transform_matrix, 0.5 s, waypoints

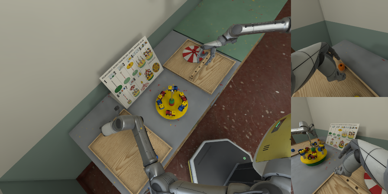R 569 -309 173, -15 64 -75, 89 41 18, 21, tips 14 24 134, 17 77 135, 7 47 80, -11 43 71. L 784 369 92, 41 -16 -90, -37 -93 -1, 35, tips 13 -16 134, 16 -85 135, 7 -47 80, -11 -44 71. Base. Camera 340 355 1013, 38 -27 -89, -75 -65 -13
right matrix: -0.426 0.893 -0.148 0.569 0.647 0.414 0.640 -0.309 0.633 0.177 -0.754 0.173; gripper: 0.021; thumb: 0.014 0.024 0.134; index: 0.017 0.077 0.135; middle: 0.007 0.047 0.080; ring: -0.011 0.043 0.071
left matrix: 0.833 -0.374 0.407 0.784 -0.340 -0.927 -0.157 0.369 0.437 -0.008 -0.900 0.092; gripper: 0.035; thumb: 0.013 -0.016 0.134; index: 0.016 -0.085 0.135; middle: 0.007 -0.047 0.080; ring: -0.011 -0.044 0.071
base: 0.000 0.000 0.000

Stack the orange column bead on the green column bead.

right matrix: -0.426 0.893 -0.148 0.569 0.647 0.414 0.640 -0.310 0.633 0.177 -0.754 0.173; gripper: 0.022; index: 0.017 0.077 0.136; middle: 0.007 0.047 0.079
left matrix: 0.873 -0.228 0.431 0.798 -0.210 -0.974 -0.090 0.395 0.440 -0.012 -0.898 0.057; thumb: 0.012 -0.015 0.134
